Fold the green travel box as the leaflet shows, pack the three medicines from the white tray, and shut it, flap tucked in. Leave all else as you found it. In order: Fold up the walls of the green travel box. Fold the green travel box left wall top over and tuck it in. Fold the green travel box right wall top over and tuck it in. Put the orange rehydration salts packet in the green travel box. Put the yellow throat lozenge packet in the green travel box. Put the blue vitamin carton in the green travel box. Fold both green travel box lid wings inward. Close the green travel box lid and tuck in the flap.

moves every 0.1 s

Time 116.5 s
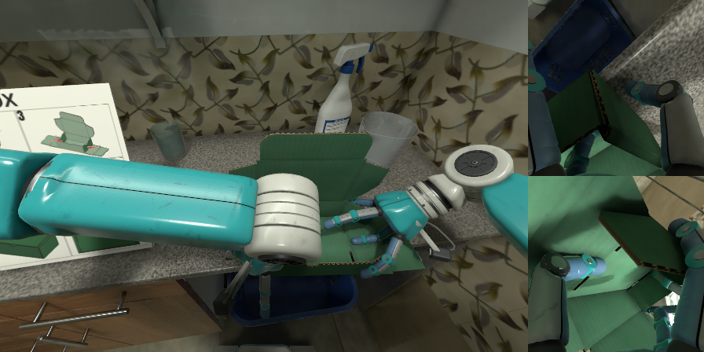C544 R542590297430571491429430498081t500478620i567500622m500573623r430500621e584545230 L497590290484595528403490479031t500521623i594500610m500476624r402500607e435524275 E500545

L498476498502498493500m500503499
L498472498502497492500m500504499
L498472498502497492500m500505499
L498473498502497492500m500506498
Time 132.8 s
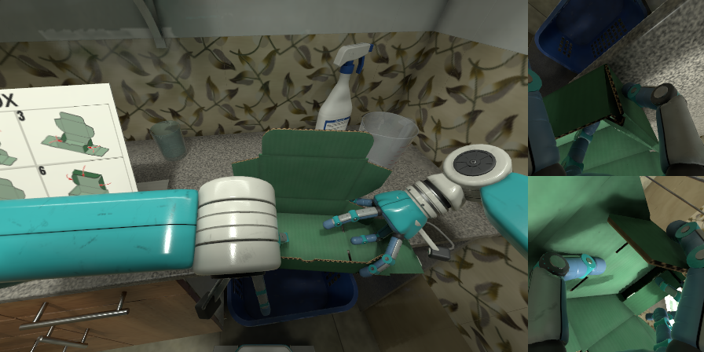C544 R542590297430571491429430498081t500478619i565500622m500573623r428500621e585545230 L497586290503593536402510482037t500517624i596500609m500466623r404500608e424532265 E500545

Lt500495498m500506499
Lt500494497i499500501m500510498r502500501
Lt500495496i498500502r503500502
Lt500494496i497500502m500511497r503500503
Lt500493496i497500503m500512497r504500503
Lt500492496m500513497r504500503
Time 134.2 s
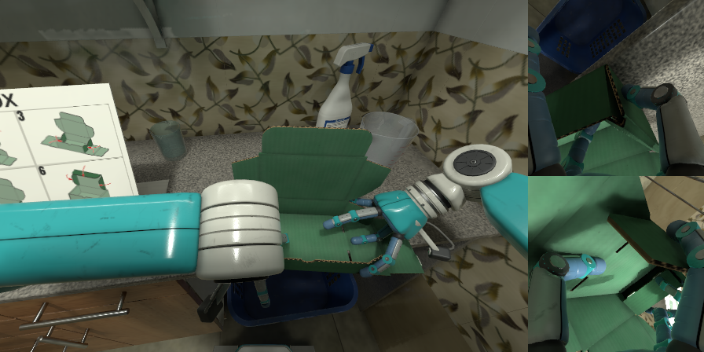C544 R542590297430571490429430497081t500478619i565500622m500573623r428500621e585545230 L497587290501593537403510479035t500516622i584500617m500467622r416500617e424533264 E500545

L502500490500495500500t500485492i497500502m500524491r503500501
L503500490499496501500t500484491m500525490r503500502
L503500491499495501500t500484491i497500502m500526490r503500501
L503500491500495500500t500483490m500527489r502500501
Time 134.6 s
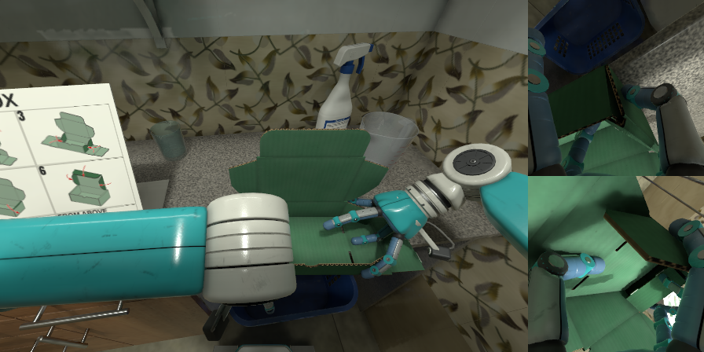C544 R542590296430571490429430496082t500477619i567500621m500573623r430500622e585545230 L498587286499593537404510472034t500515622i582500619m500468622r419500619e426535261 E500545

L503500491500496500500t500482489i498500501m500528488r503500501
L502500493499497501500t500481489m500529487r502500501
Lt500481488m500530486r502500502
Lt500480488i498500501m500531486r502500502
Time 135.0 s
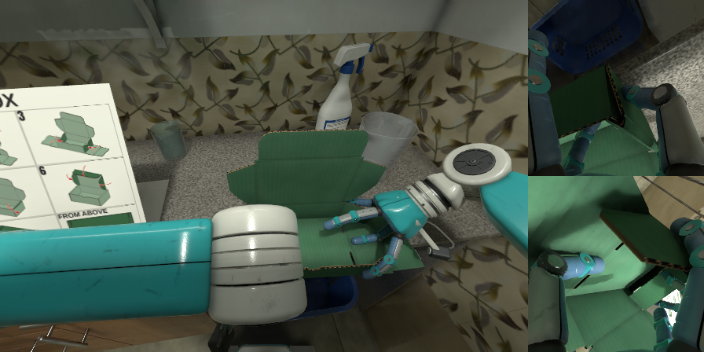C544 R542589296430571490429430496083t500477619i568500621m500573623r431500622e585545230 L498586284498593537406510468033t500515622i580500620m500469622r421500620e427536260 E500545

hold
L501500499t500485491i498500501m500524490
L502498499500501500500t500495498i500500499m500509498r500500499
L503496499501502499500t500501500i501500499m500499500r499500499
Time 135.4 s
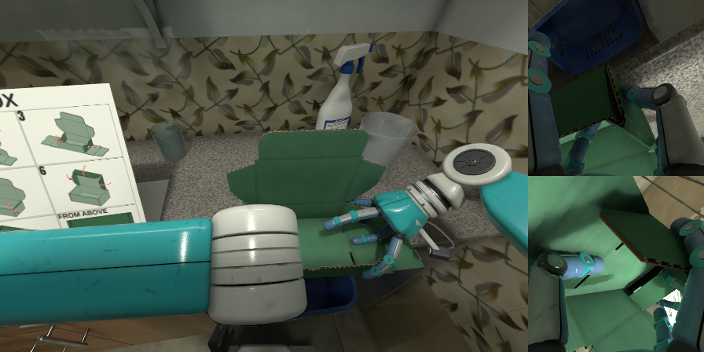C544 R542589296430571490429430496083t500477619i568500621m500573623r431500622e585545230 L499586284498593537405510469033t500515623i578500621m500469622r423500622e427536260 E500545

L504494499501503499500t500502500m500498500
L504493500501503499500t500503499m500496500
L504493500501503498500i501500500m500496500
L504494500502502498500
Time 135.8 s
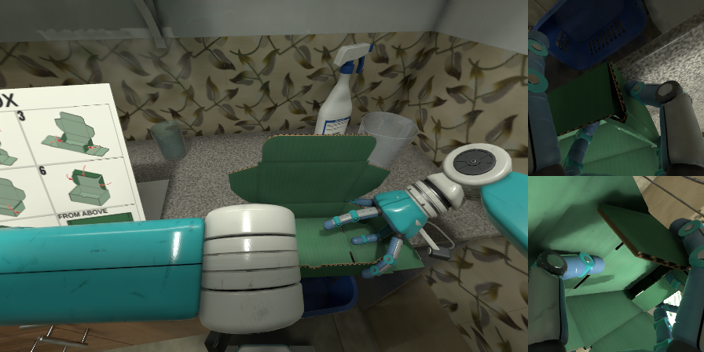C544 R542589297430571490429430497083t500476619i567500621m500573623r431500622e585545230 L500584284502592539405513473042t500521623i579500620m500466622r422500621e426535261 E500545

L505494500502502498500
L506494500502501498500r499500500
L506493501503501498500t500496498m500501500
L506494500503501498500t500495498m500501500
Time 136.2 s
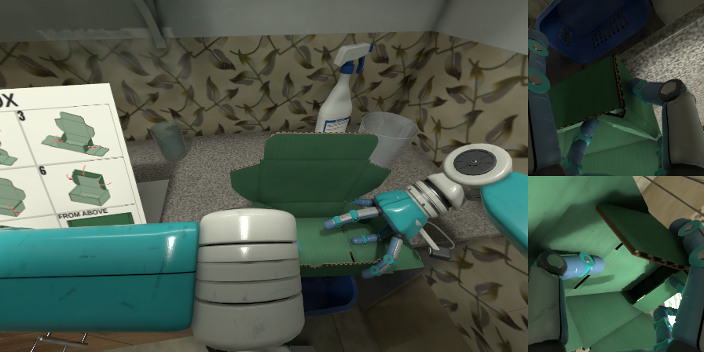C544 R542589297430571490429430497083t500476619i567500621m500573623r431500622e585545230 L501582284505591542404517476046t500524624i580500620m500464622r421500620e426535261 E500545

Lt500494498
Lt500492497
Lt500491497
Lt500490497
Lt500492497i516500489m500504500r483500488
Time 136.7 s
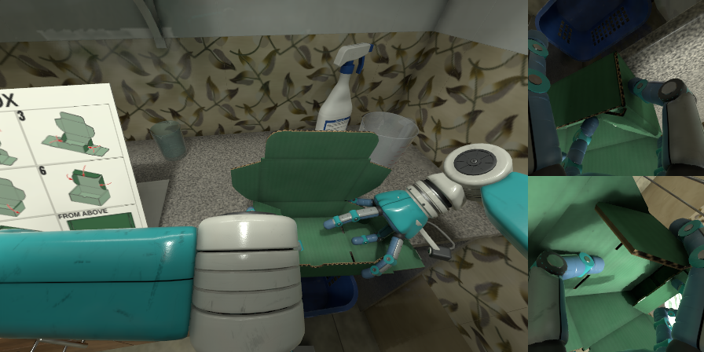C544 R542589297430571490429430497083t500476619i567500621m500573623r431500622e585545230 L502582284506590543404518476046t500524624i580500620m500464622r421500621e426535261 E500545

L502501501499499502500t500486494i513500492m500518496r487500491
L503505501498497505500t500479489i506500496m500529489r494500496
L503506502498497507500t500477487i497500502m500529487r503500502
L504506502498497507500t500476487i495500504m500519492r506500504
